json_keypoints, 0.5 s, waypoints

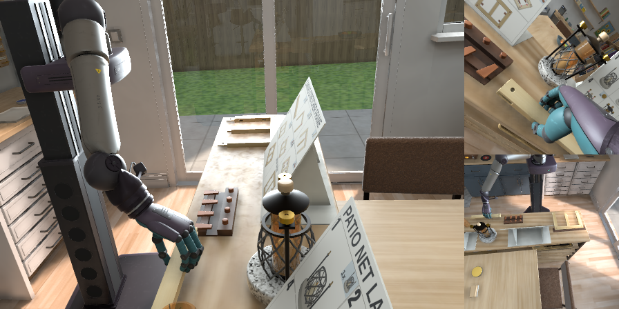R 371 -576 43, -1 -10 -99, 100 -9 0, 30, tips 16 25 124, 21 70 126, 4 70 125, -12 69 122, -27 67 109. Base. Camera 518 -1178 552, -3 91 -42, 100 0 -7
{"arm": {"points": [372.0, -563.5, 162.6, 345.7, -573.7, 43.2, 395.7, -578.1, 43.2], "thumb": [15.9, 24.7, 123.9], "index": [20.9, 70.0, 125.5], "middle": [3.8, 69.9, 125.5], "ring": [-12.1, 69.4, 121.8], "little": [-27.4, 66.5, 109.5]}, "base": [0.0, 0.0, 0.000]}

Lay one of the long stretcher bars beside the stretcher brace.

{"arm": {"points": [366.7, -522.8, 204.0, 350.3, -537.5, 84.7, 385.7, -533.1, 84.6], "thumb": [16.2, 50.7, 115.1], "index": [20.5, 53.7, 121.3], "middle": [4.1, 61.9, 123.0], "ring": [-11.7, 65.3, 120.8], "little": [-27.3, 66.4, 109.5]}, "base": [0.0, -0.2, 0.000]}
